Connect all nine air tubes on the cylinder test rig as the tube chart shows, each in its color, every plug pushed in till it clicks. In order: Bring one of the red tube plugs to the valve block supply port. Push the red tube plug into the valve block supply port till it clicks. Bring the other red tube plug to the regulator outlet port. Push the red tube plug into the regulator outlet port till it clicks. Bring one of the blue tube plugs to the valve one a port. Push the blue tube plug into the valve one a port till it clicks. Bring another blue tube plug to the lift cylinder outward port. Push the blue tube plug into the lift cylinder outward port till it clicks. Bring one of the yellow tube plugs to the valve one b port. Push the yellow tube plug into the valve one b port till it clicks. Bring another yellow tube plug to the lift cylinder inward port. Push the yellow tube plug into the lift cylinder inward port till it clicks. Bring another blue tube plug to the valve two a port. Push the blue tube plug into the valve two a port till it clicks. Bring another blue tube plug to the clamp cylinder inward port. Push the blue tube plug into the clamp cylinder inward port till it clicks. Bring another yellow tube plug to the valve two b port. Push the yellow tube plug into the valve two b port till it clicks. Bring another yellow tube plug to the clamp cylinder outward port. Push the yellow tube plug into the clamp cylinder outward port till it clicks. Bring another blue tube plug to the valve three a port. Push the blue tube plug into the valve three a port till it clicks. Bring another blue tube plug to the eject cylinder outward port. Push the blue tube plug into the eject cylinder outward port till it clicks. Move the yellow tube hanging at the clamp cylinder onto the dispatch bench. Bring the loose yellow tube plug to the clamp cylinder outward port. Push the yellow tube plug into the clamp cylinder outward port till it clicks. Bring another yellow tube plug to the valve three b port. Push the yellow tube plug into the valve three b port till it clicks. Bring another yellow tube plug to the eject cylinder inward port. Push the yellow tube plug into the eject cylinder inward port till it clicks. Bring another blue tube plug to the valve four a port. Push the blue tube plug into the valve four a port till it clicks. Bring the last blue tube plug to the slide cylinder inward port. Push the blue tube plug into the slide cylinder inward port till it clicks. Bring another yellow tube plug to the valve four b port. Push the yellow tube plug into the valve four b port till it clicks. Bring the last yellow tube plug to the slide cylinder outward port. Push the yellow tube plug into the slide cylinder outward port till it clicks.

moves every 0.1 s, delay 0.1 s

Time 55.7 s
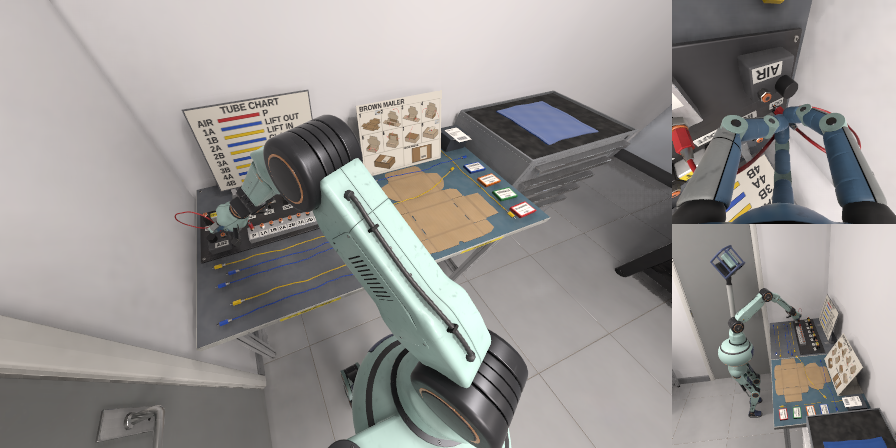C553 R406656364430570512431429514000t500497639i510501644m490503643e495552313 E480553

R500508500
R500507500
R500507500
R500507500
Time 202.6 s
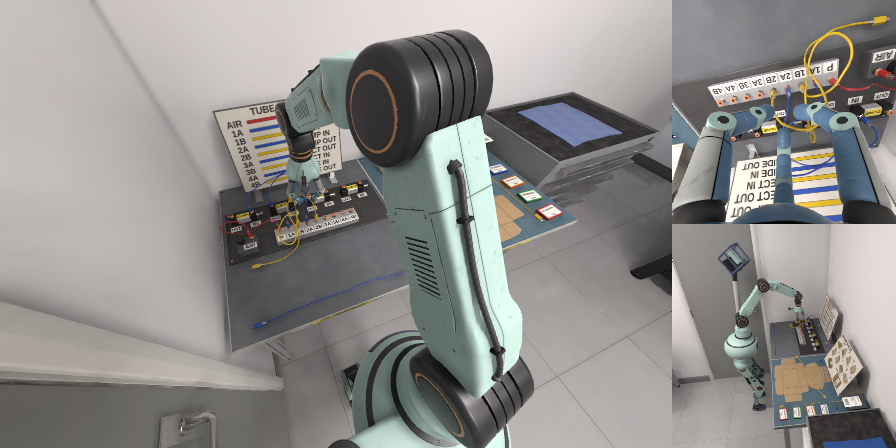C553 R480630373500600500410500543027t500479646i518511646m481511646e520530307 E480553

R485497481494531492500
R485499482493530492500
R484502482491530493500
R485504483491530495500
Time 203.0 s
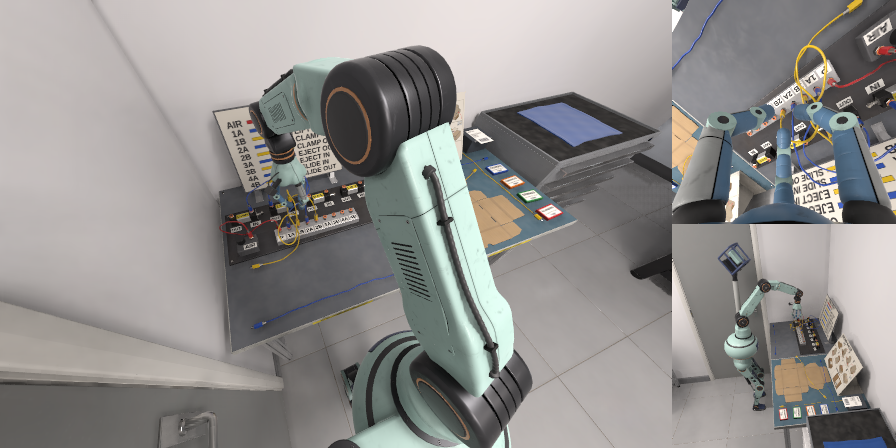C553 R474628365510599488439515578027t500479646i518511646m481511646e514533307 E480553

R485505482490531495500
R485507483490530496500
R485509483489531498500
R486510483489531499500
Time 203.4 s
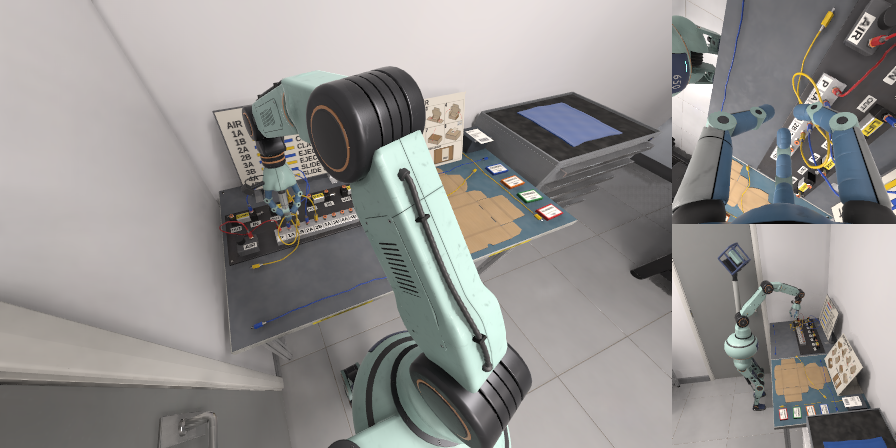C553 R467631357507595470481531593027t500479646i518511646m481511646e510538311 E480553

R487512484489530500500
R487513484490530502500
R487514484490530503500
R488516484490531504500
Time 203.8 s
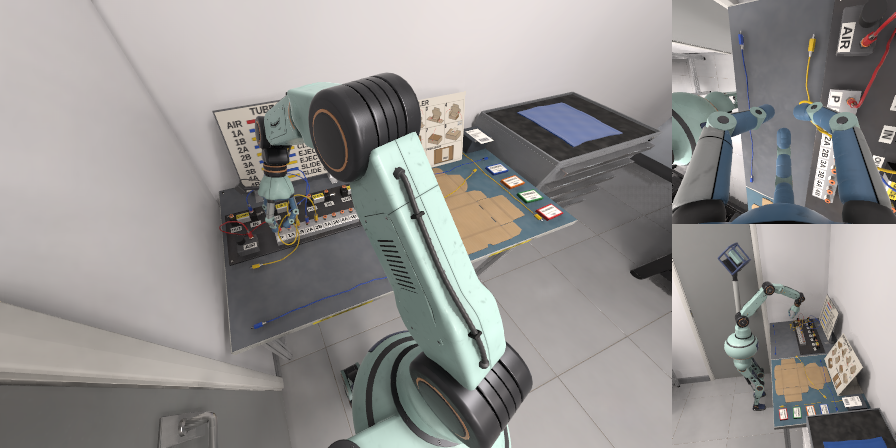C553 R460636350488589456523545586027t500479646i518511646m481511646e510540313 E480553

R489518486491530505500
R489520486491530506500
R489523485492531507500
R490526486493531509500
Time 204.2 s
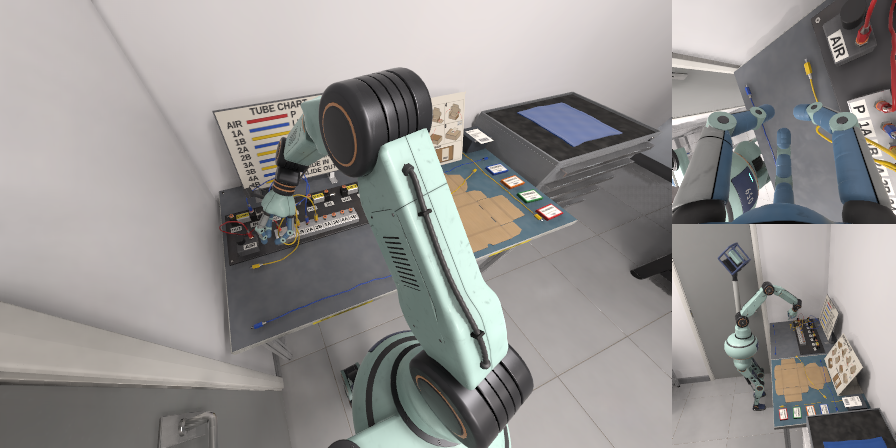C553 R454644343462581455553559561027t500479646i518511646m481511646e513539314 E480553

R491528487494530509500
R492531488495529509500
R494532491496526508500
R497530494498520506500
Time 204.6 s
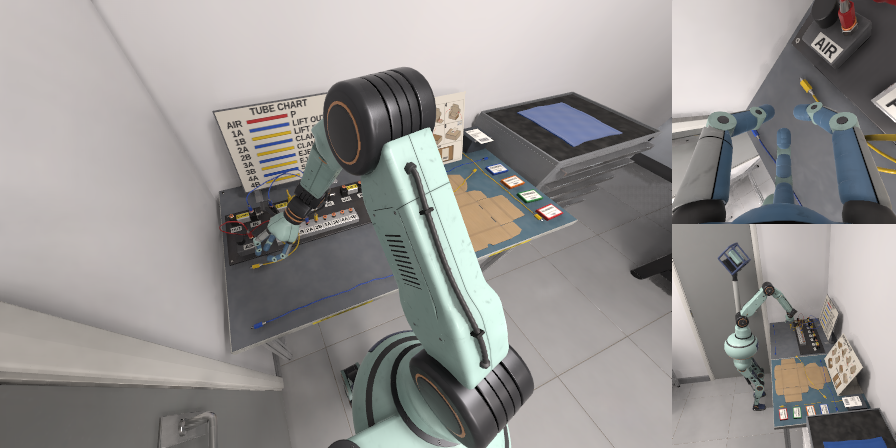C553 R449656338435571471565571528027t500479646i518511646m481511646e514539315 E480553

R498525497500511503500
R499518498501504501500
R499509499500501501500
hold
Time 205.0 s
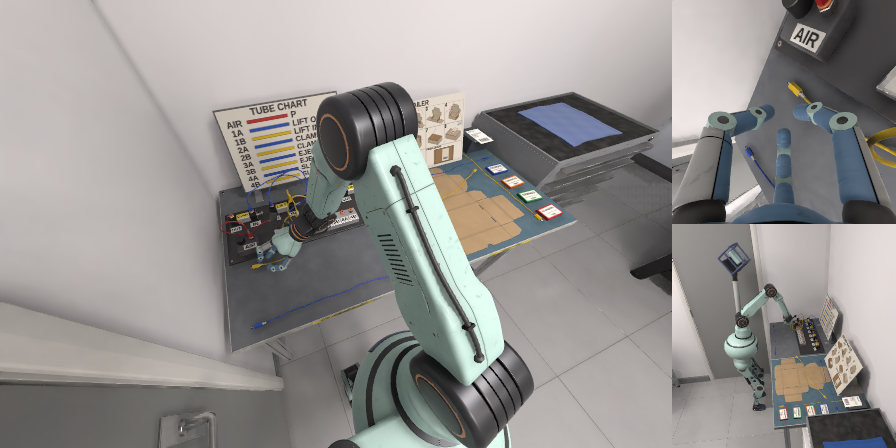C553 R448665337429567480565574518027t500479646i518511646m481511646e512545318 E480553

hold
hold
hold
hold
R492505501500502500500
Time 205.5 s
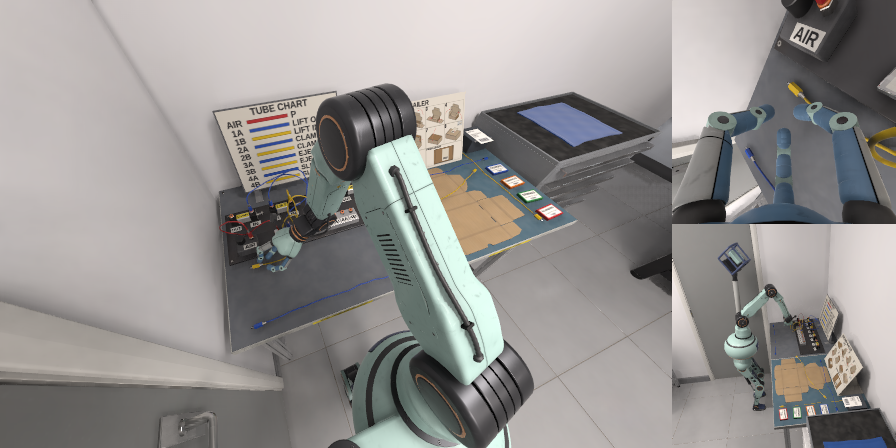C553 R447666337428567480564574518027t500479646i518511646m481511646e511545319 E480553

R484509503500503500500
R479511503500504500500
R479512503501504500500
R483512502501504500500
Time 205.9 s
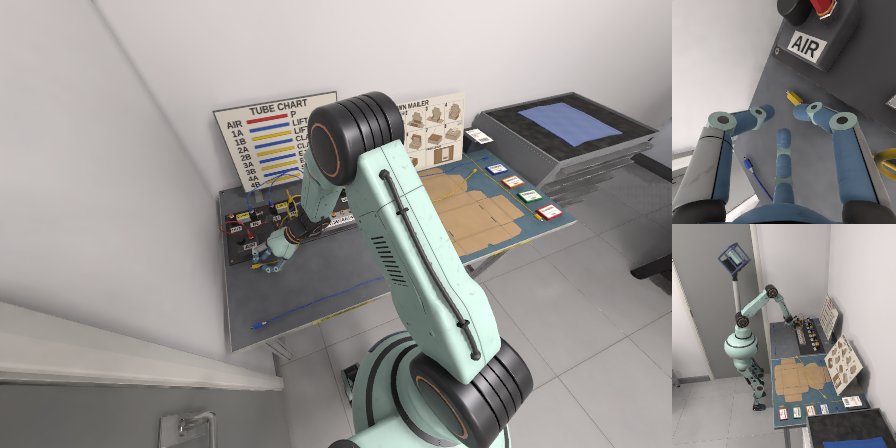C553 R442669338428567483565574515027t500479646i518511646m481511646e508548319 E480553

R489511501
R495509500500501500500
R498507500
R501505499
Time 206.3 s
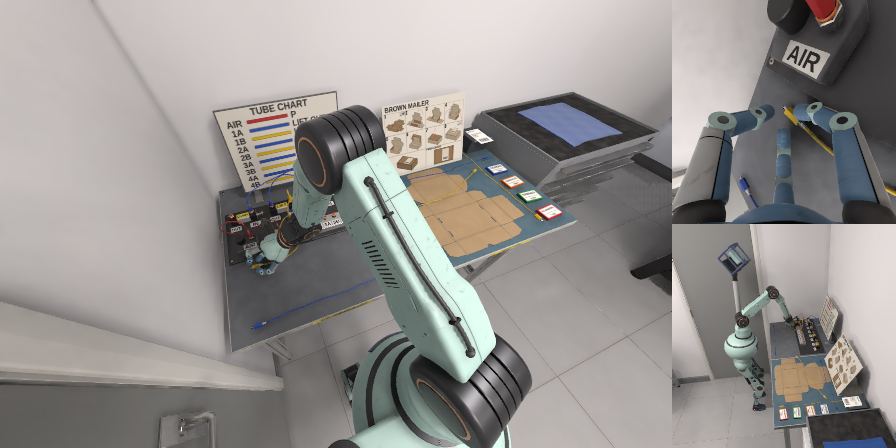C553 R437673339427567486566574513027t500479646i518511646m481511646e503553320 E480553

R501503497
R501502498
R500503498
R500504499
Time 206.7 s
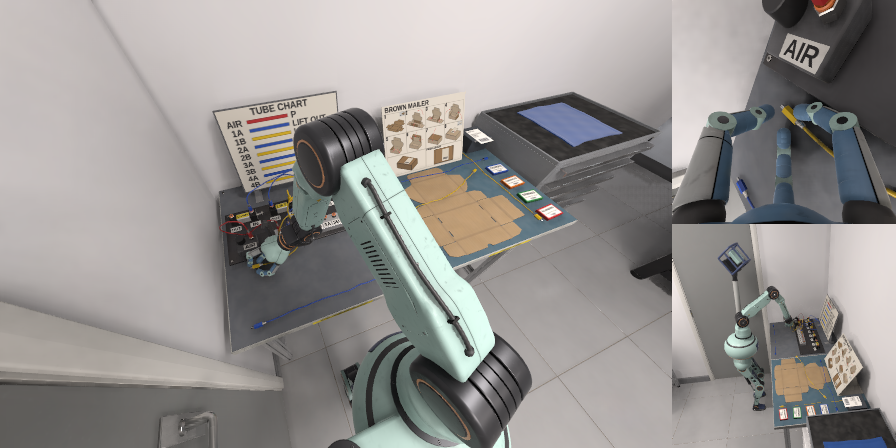C553 R437675338427567486566574513027t500479646i518511646m481511646e503554320 E480553

R500504500
R500503500m500501501
hold
Ri499503501
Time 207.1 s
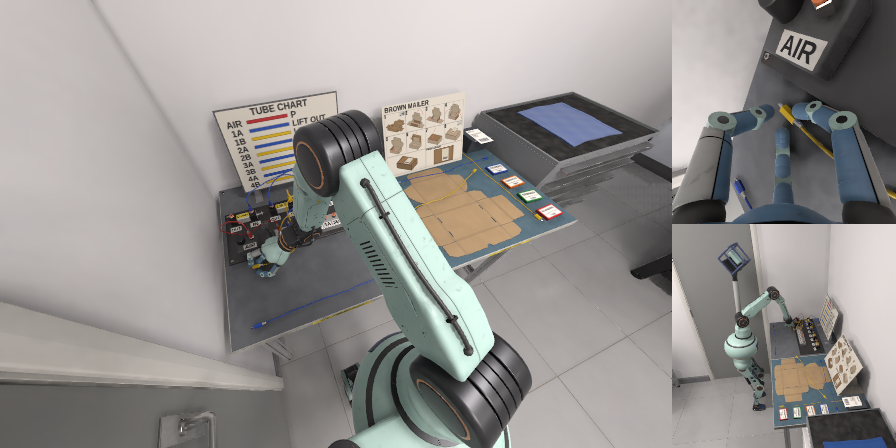C553 R437676338427567486566574513026t500479646i519508646m481509646e502554321 E480553

Ri499504501m500503501
Rt500505500i500504501m505500501
R499503500t500505499i496500499m504500499
Rt500512494i483493491m516493491
R500502500t500521487i470485480m528486479
Rt500527481i465481470m533482470
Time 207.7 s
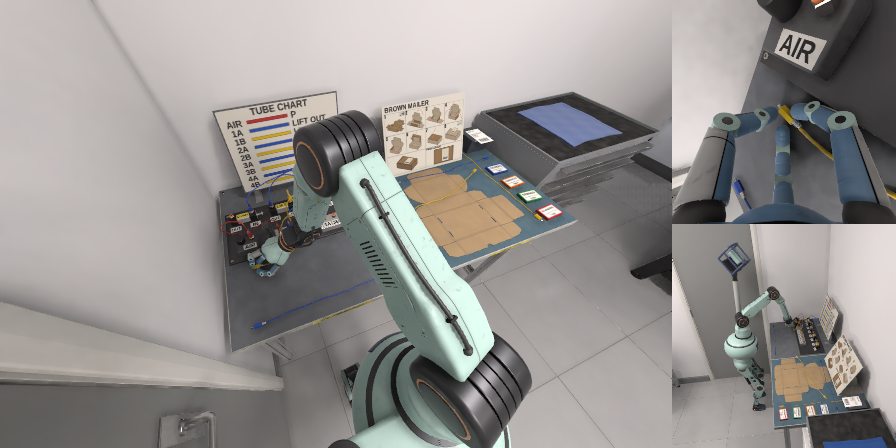C553 R437677338427567486566574513014t500486644i514506644m488506644e502555321 E480553

Rt500519487i469486474m531486474
R500500500t500517489
hold
hold
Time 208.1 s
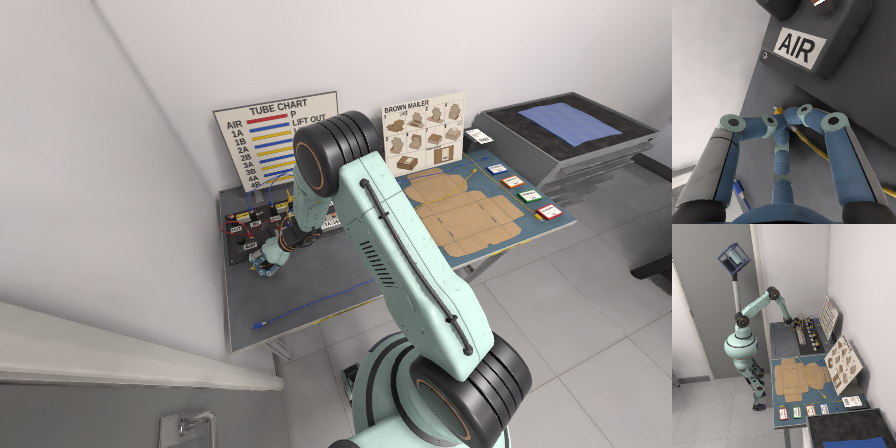C553 R437677338427567486566574513001t500496639i510502642m490502642e502555321 E480553

Rt500515489
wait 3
R500498500
R500494500
R500489500
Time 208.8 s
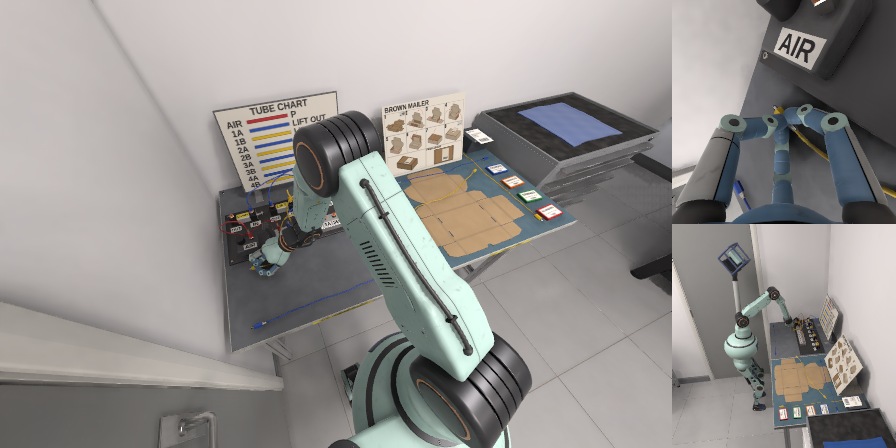C553 R437676338427567486566574513001t500496639i510502643m490502643e503555321 E480553

R500485500
R500484500
R500485500
R500491500
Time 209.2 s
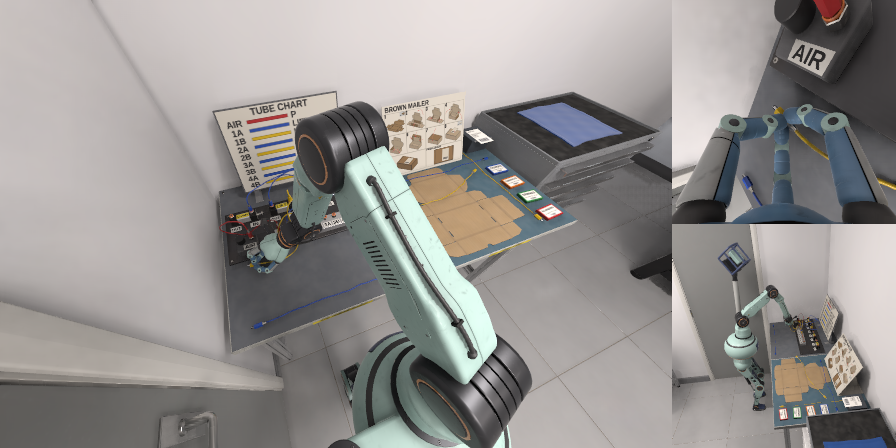C553 R437671338427567486566574513001t500496639i510502643m490502643e504550319 E480553

hold
hold
hold
hold
R499487501500497498500
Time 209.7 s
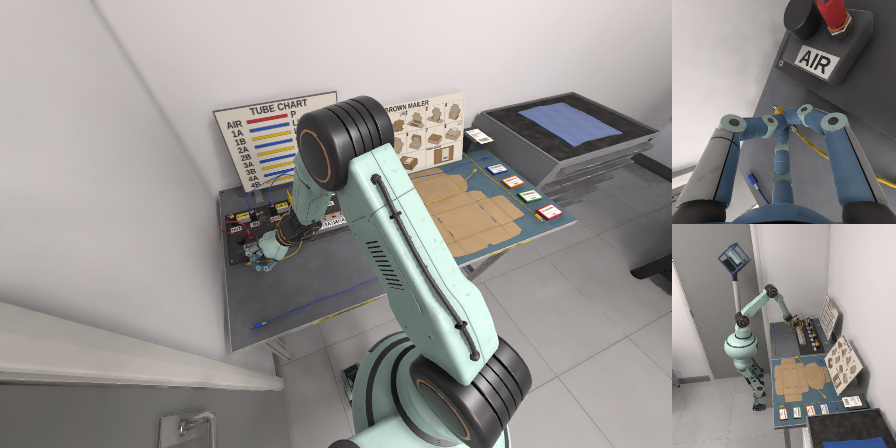C553 R437668338427567486566574513001t500496639i510502643m490502643e505548318 E480553

R498473502501493496500
R495465503503486492500
R492463506505480488500
R490464509507476485500
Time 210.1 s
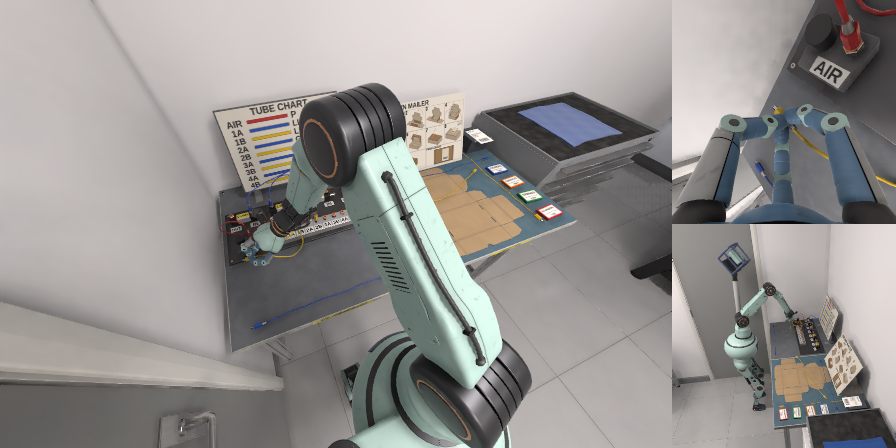C553 R436659339434572479568570522001t500496639i510502643m490502643e507542313 E480553

R488466512508474484500
R488470513510474485500
R488474514511474486500
R487477514513474488500
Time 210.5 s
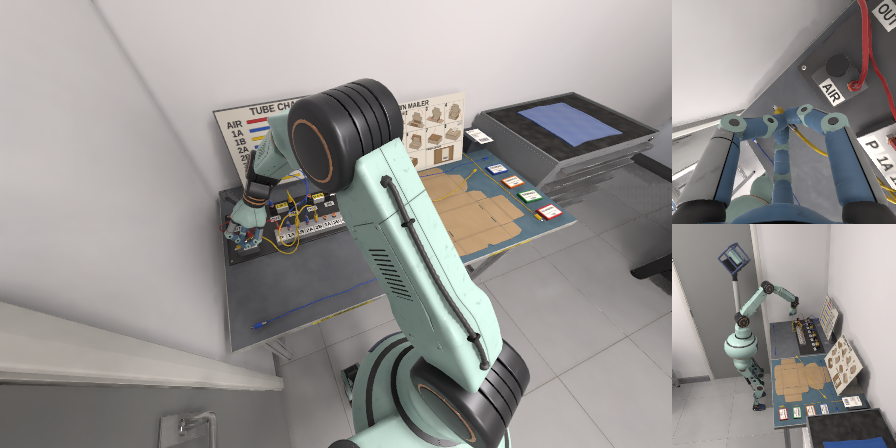C553 R432645343461587469567550555000t500496639i510502643m490502643e504541309 E480553

R486480515514474489500
R486483515515474491500
R486486515515474492500
R486488516516473494500
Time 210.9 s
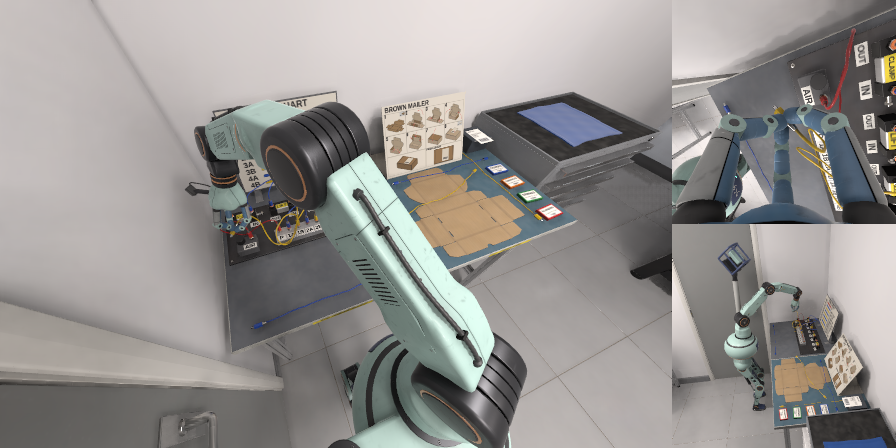C553 R428636350487597478546525585000t500496639i510502643m490502643e495547308 E480553

R486491516517474495500
R487493517518473497500
R487495517518473499500
R488497517518474501500
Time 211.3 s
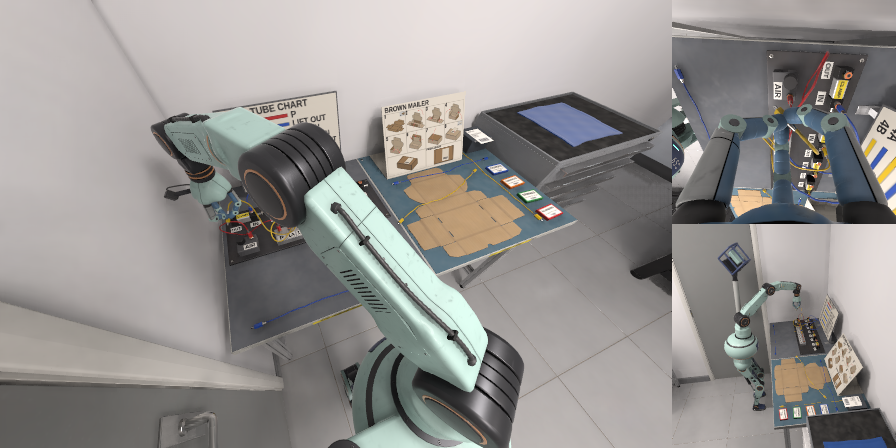C553 R422632358500600500509500600000t500496639i510502643m490502643e489551305 E480553

R488499518517474503500
R489502519517473504500
R490505519517474506500
R490507519516474508500
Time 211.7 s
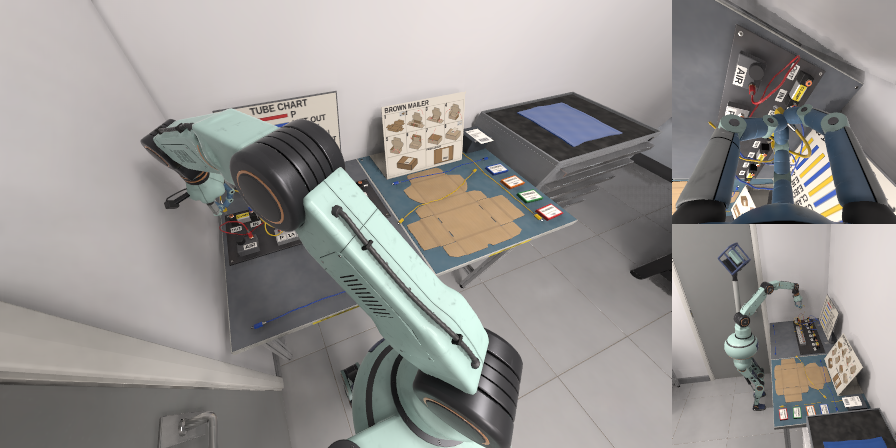C553 R417631367493597524471475592000t500496639i510502643m490502643e489548302 E480553

R491509519515473509500
R491513518514473511500
R492516517512474512500
R495513514509481511500
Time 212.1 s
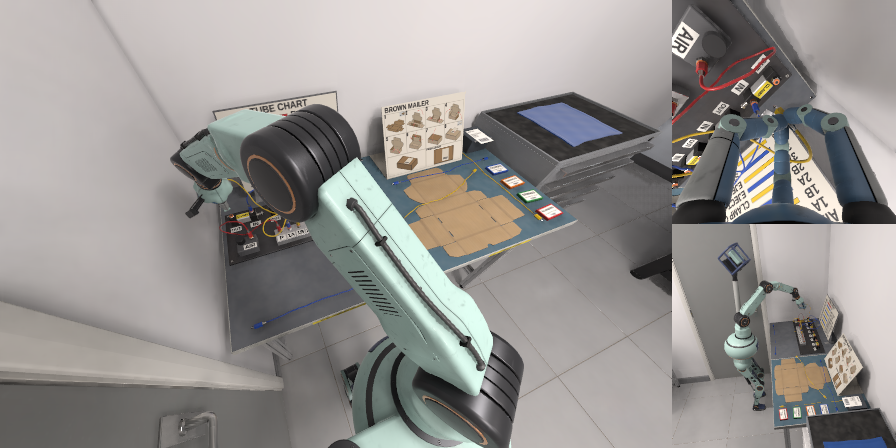C553 R412635376468587538443451566000t500496639i510502643m490502643e493544303 E480553

R498511511506487509500
R499510507504489507500
R498510506504489506500
R498511508504489506500
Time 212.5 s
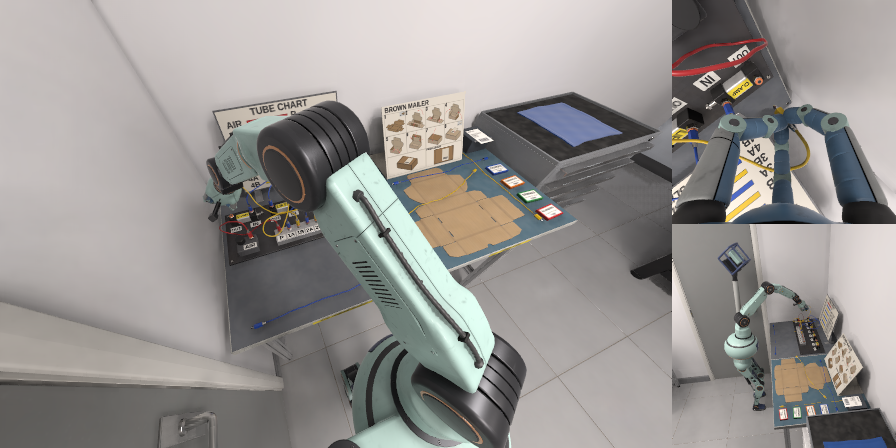C553 R410639380449578537437437546000t500496639i510502643m490502643e496546307 E480553

R497517509504490506500
R496523509503491505500
R496524507502493504500
R498520504
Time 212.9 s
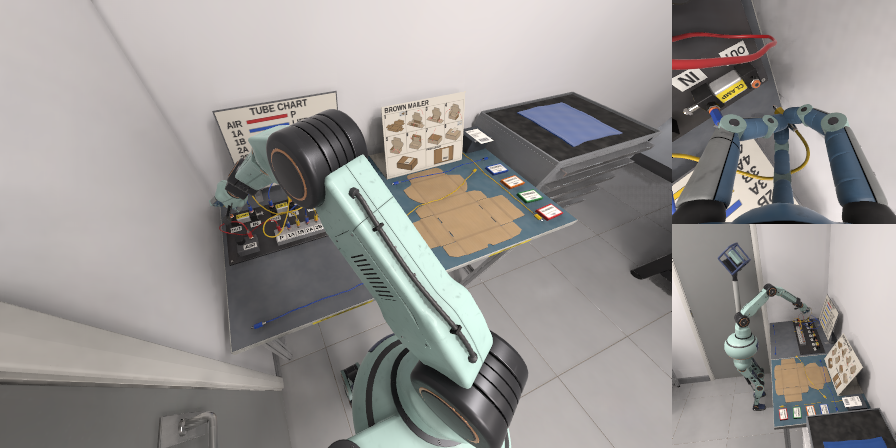C553 R408647384438572532436430533000t500496639i510502643m490502643e496551313 E480553

R499514502
R499506501
R500502500
hold
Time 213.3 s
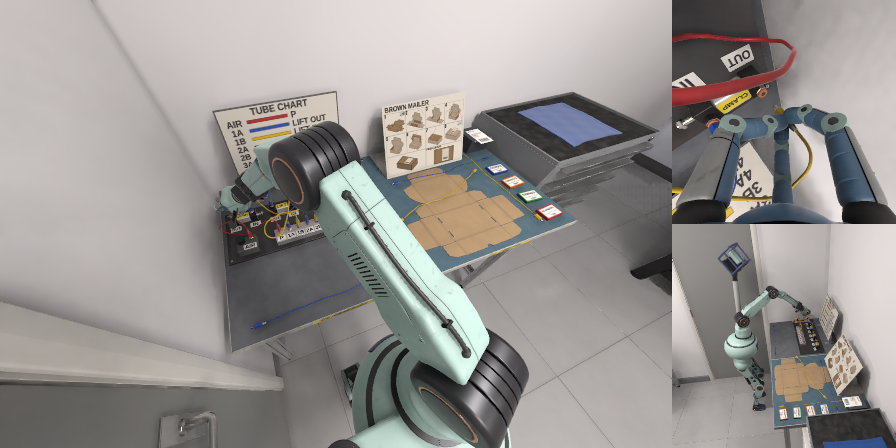C553 R408653385436570531437429531000t500496639i510502643m490502643e495556316 E480553

hold
R500506500
R500513500
R500513501500500501500
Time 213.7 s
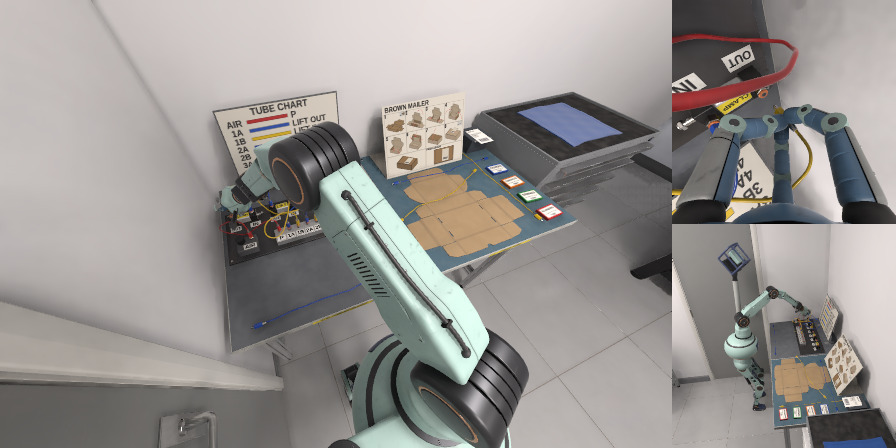C553 R408654385436570531437429531000t500496639i510502643m490502643e494557316 E480553

R500510500
R500508500
R500507500
R500507500
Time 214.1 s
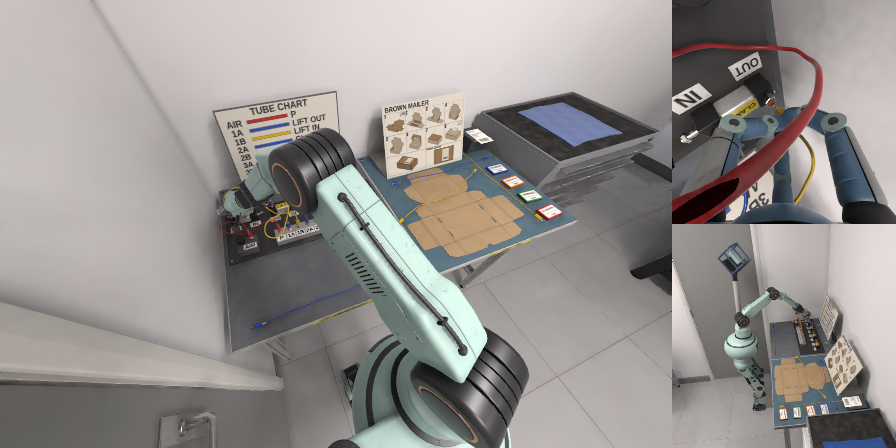C553 R408659385435570531437428530000t500496639i510502643m490502643e493560317 E480553

R500507500
hold
R500505500
hold
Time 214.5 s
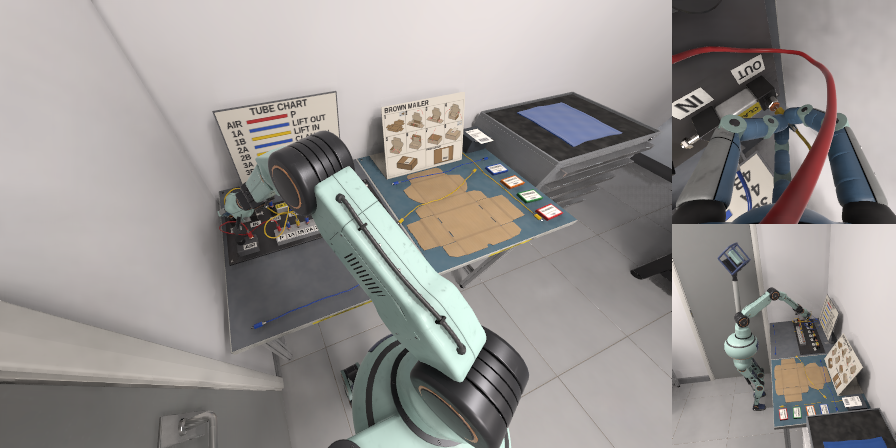C553 R408661385435569531438428530000t500497639i510502643m490502643e493561318 E480553

hold
R500502500t500514490
R500501500499500499500t500507495i477490482m523490482
R499500500497500496500t500493504i493500497m507500497
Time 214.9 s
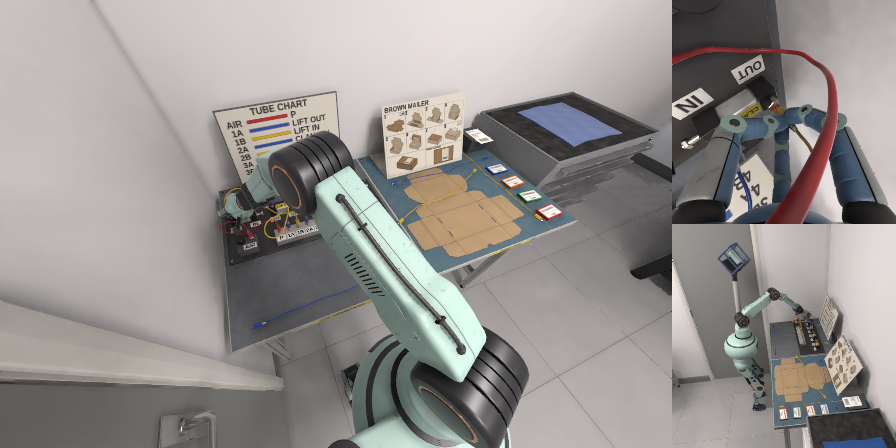C553 R408661385435569531438428530000t500497639i510502643m490502643e493561318 E480553

R498499500496500492500t500483507i507507503m493507503
R497499500496500491500t500483507i509509504m491509504
R497498501496500489500i510509504m490509504
R497498502495500487500i505505502m493507502
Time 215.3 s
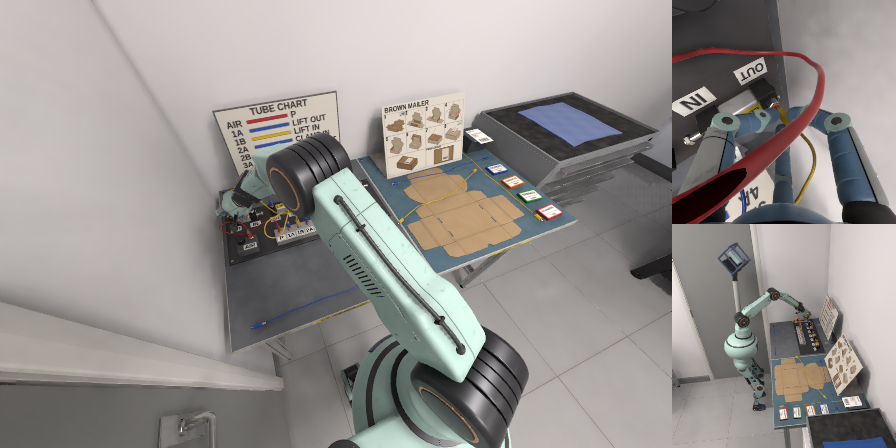C553 R407660385441576527431435534018t500482645i515507645m486507645e492562317 E480553

R498499502494500486500i501501501m498502501
R498500502494500486500m501499500
R498499502495501486500i499499500
R498499502495501488500
